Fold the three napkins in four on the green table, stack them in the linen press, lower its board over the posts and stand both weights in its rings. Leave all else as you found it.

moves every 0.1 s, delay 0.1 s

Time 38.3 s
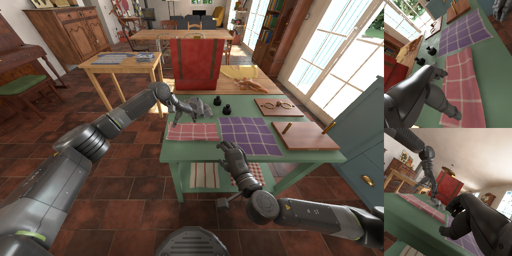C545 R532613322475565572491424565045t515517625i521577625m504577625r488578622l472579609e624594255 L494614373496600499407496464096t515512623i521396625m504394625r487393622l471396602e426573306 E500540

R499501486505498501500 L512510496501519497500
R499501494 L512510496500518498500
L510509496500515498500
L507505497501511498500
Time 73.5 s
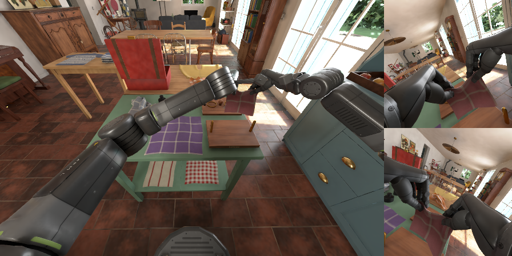C545 R568569377463584540487453587000t515536626i522551626m504551627r488547622l472549610e627563271 L548569376537584540486548413000t515464625i522450625m504451627r488453622l472451609e455566309 E500540

hold
hold
hold
hold
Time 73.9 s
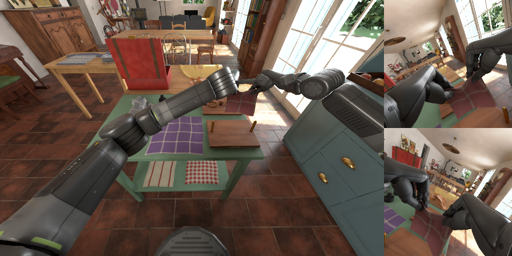C545 R568569376463584540487453587000t515536626i522551626m504551627r488547622l472549610e627563271 L549569376537584540485548413000t515464625i522450625m504451627r488453622l472451609e456566309 E500540

hold
hold
hold
hold
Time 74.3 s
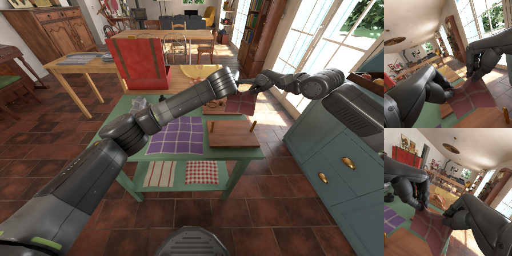C545 R568569376463584540487453587000t515536626i522551626m504551627r488547622l472549610e627563271 L549569376537584540486548413000t515464625i522450625m504451627r488453622l472451609e456566309 E500540

R498506501 L498506501e498498501
R496515504 L496515503e493497501
R494529507 L493528508500499500500e491497501
R492538510500499500500 L491538511e492506500
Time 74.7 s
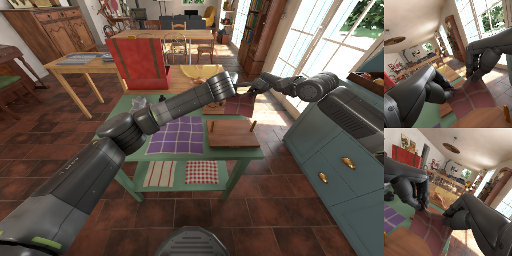C545 R567575378463584540487452587000t515536626i522551626m504551627r488547622l472549610e626566272 L548575378537584540486548413000t515464625i522450625m504451627r488453622l472451609e453565309 E500540

R491545510 L491545511500499500500e495517497
R492544507 L492546507e497523496
R495538498500499499500 L494538498499500500500
R496533488499498498500 L496532489498501501500
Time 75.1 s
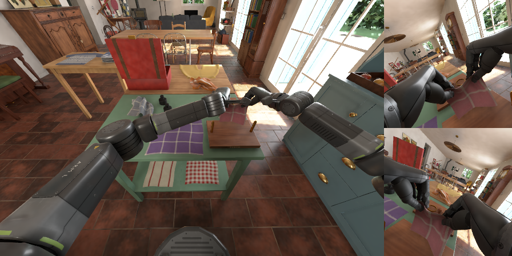C545 R565592381463584539486453587000t515536626i522551626m504551627r488547622l472549610e624571273 L545592381537584540487547413000t515464625i522450625m504451627r488453622l472451609e451570308 E500540

R498523480498497497500 L499522479497503503500
R498518474496496496500 L500518473496505504500
R498515472494495495500 L501515472495505505500
R497516473493494494500 L501516473494506505500e496500500
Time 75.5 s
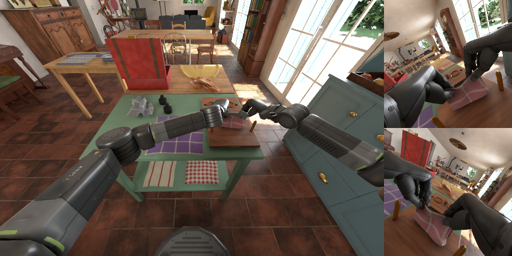C545 R564603372466588533479459588000t515536626i522551626m504551627r488547622l472549610e627573267 L545603371534588533479541411000t515464625i522450625m504451627r488453622l472451609e448577307 E500540

R498516476493494494500 L501516476493506505500
R498516479493495495500 L500516480493505505500
R498517482494497496500 L500518483494503504500
R498517486495498498500 L500517486495502502500
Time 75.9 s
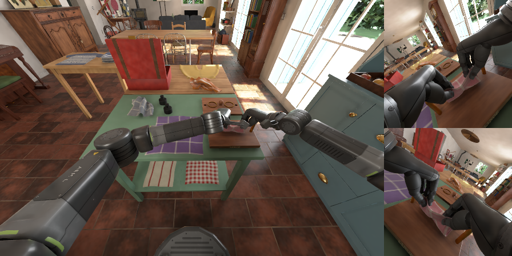C545 R564610363470593523471468590000t515536626i522551626m504551627r488547622l472549610e628572265 L545610363530592523471532410000t515464625i522450625m504451627r488453622l472451610e447577307 E500540

R498517488496498498500 L500517488496501502500
R499516490496499499500 L499516490496501501500
R499512493497500499500 L499512492497501501500
R499507496498500499500 L499507496
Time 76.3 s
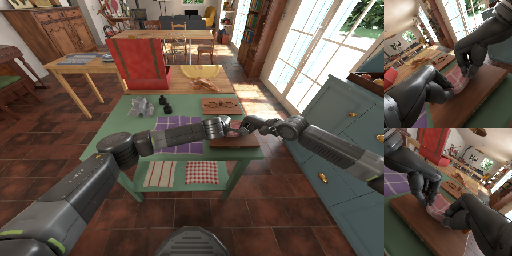C545 R564617359471594517468474591000t515536626i522551626m504551627r488547622l472549610e629573264 L545617359529594517469526409000t515464625i522450625m504451627r488453622l472451610e447580306 E500540

R499503497
hold
L499499499
hold
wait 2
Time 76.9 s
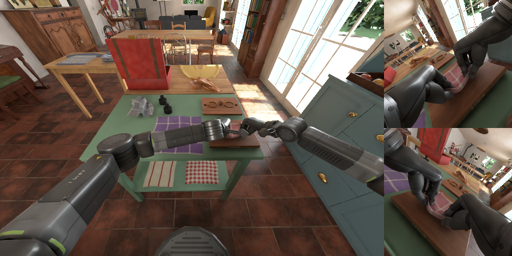C545 R564619358472595516468475591000t515536626i522551626m504551627r488547622l472549610e629573263 L545619358528595517469526409000t515464625i522450625m504451627r488453622l472451610e447581305 E500540

hold
R499499500
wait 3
R499499498t501522493i499492497m500494496r500502500l499502500 L499498497t502482493i498509496m500505497r499497500l500498500
R499499496t500506497i499506500m500508499r499511501l498510501 L499498496t501497497i499495500m500492499r499489501l498490501
R499499495t500486499i499518501m500517500r499521501l499523501 L499499495t500514500i500478502m500478500r499477502l498478501
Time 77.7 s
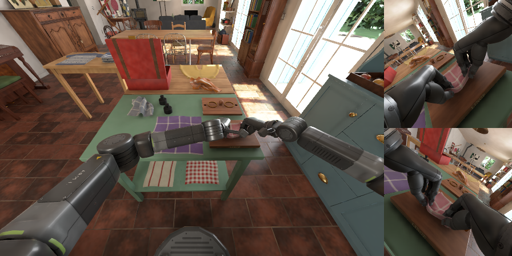C545 R564619358472595516468475591000t515537626i522551626m504551627r488548622l472550610e629573263 L545619358528595517469526409000t515463625i522450626m504451627r488453622l472451609e447581305 E500540

R499499496t500480499i499519500m501527501r500523500l500524500 L499499496t500520500i500478501m501476500r500478500l500477500
R499498496t500477499i500521499m500520499r501515499 L499499496t500521501i499482500m500482500r501485499
R499498496t500488499m500510498r501509499l501508499 L499499496500499500500t500511499i499489498m500490499r501492499l501491499
R500498494502502501500i500506499r500507499l501505499 L499498494501498499500r501493499l501493499
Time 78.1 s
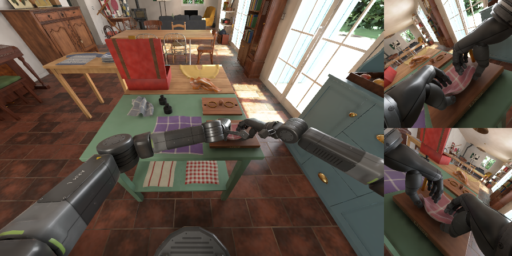C545 R564619357472595516468475591041t515519625i521573626m504577627r487572622l471575610e629573262 L545619356528595517469526408040t515482625i521428626m504426626r487428622l471426610e447582305 E500540

R500497492504504503500r500505500l501504499 L499496492503497497500t500501500r500495500e498503499
R501495487506507506500 L497495487505494494500i500499500e495509497
R500493483508509508500 L495494483508491492500e494515493
R496490480510508507500 L490490480510491493500
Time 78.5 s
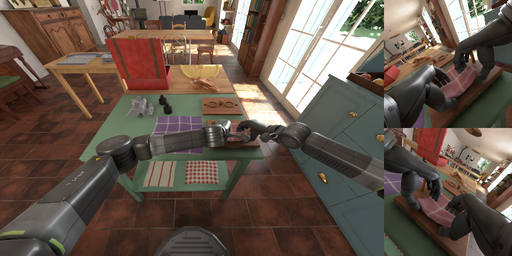C545 R564618353468592524476468592045t515516624i521577625m504577625r488577622l472579609e632573255 L545617353532592523477532408046t515484624i521423625m504423625r488423622l472421609e444586303 E500540

R491486479512507505500t500501500 L483485480512492495500
R485485482513505502500 L473484483513495498500
R479484486513504500500 L465484486512496500500
R473488492510504498500e492523501 L458489492510496502500e467499496
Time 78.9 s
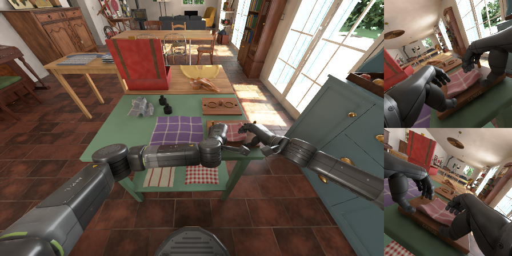C545 R561613347465585540486453587045t515517624i521577625m504577625r488577622l472580609e633577248 L538613347534585540487546412046t515484625i521423625m504423625r487423622l472420609e439590302 E500540

R470494497507505497500e486528511 L453496497507496503500e464496495
R468500501505505496500 L449501501504495504500e461496492
R466503502504505496500 L446503503503495504500e459496488
R465504503503505496500 L447504504503495504500e459496486
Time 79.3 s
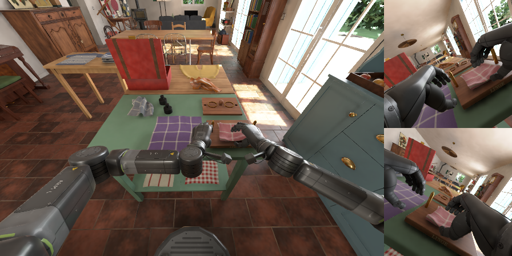C545 R548610346472581552490444582045t515517624i521577625m504577625r488577622l472580609e625592253 L517610346527581552491556418046t515484625i521423625m504423625r487423622l472420609e419588297 E500540

R465504503503506496500 L445505504503494504500e459495483
R465504503503506496500 L446505503502494504500e461494481
R465504503503506496500 L446504503502494504500e461492479
R465505503502505496500 L446505504502495504500e463491478
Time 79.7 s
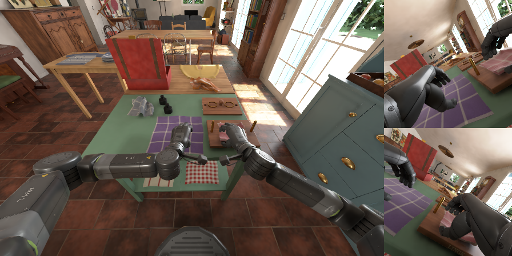C545 R536612347480580557493441580045t515517624i521577625m504577625r488577622l472580609e615603260 L497612348520580557494559419046t515484625i521423625m504423625r487423622l472420609e407587292 E500540

R465505503502505496500 L446505504503495504500e464490476
R466504503503505496500 L447504504503494504500e467489475
R466503503503506496500 L447503503503494504500e469488473
R468504503503506497500 L449504503502495504500e472489473
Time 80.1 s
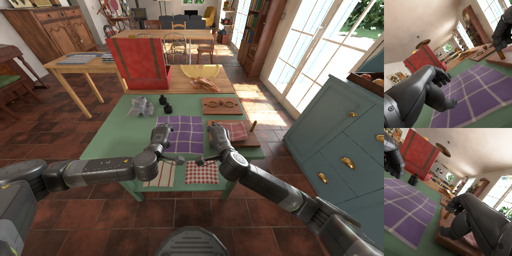C545 R521615350490578562496438578045t515517624i521577625m504577625r488577622l472580609e594614269 L472614350509579561498562421046t515484625i521423625m504423625r487423622l472420609e389581279 E500540

R469505503503505497500 L452505503502495504500e475489474
R477503502502503497500 L464503503502496503500e483492481
R486500501501502498500 L477501502e489494487
R494500500 L490500500501499501500e495498494
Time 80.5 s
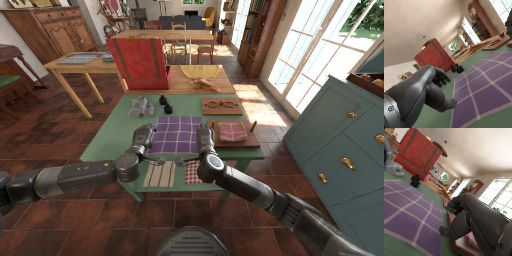C545 R511616351497577564498436577045t515517624i521577625m504577625r488577622l472580609e584617272 L455616351503577564499564423046t515484625i521423625m504423625r487423622l472420609e382578272 E500540

hold
hold
hold
R501499499
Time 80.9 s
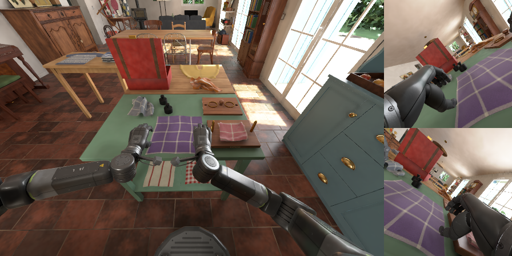C545 R509616351498577564499436577045t515517624i521577625m504577625r488577622l472580609e581618273 L452616352501577564500564423046t515484625i521423625m504423625r487423622l472420609e381578270 E500540

hold
R503500499 L503499500
hold
hold
hold
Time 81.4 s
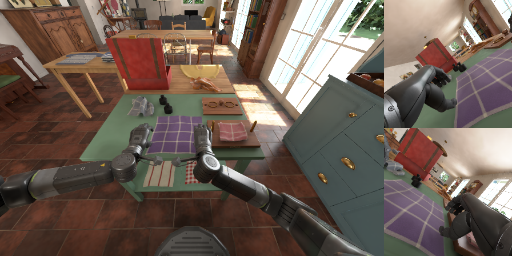C545 R509617351498577564499436577045t515517624i521577625m504577625r488577622l472580609e582618272 L453616352501577564500564423046t515484625i521423625m504423625r487423622l472420609e381578271 E500540

R500504500 L500504498
R500509501500501501500 L500509498
R500513500 L500514498
R501514500 L500514498
R501511499 L501510499
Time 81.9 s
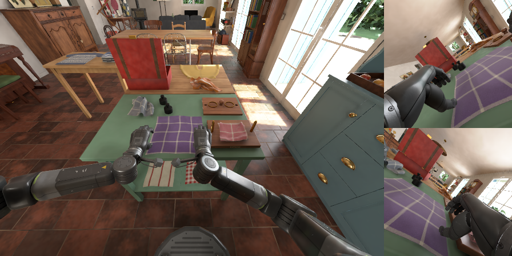C545 R509620352498577564500436577045t515517624i521577625m504577625r488577622l472580609e581619271 L453620351501577564500564423046t515484625i521423625m504423625r487423622l472420609e381580270 E500540

R501505499 L501505499
L501502499
Rt499498500
R499501497 L499501497
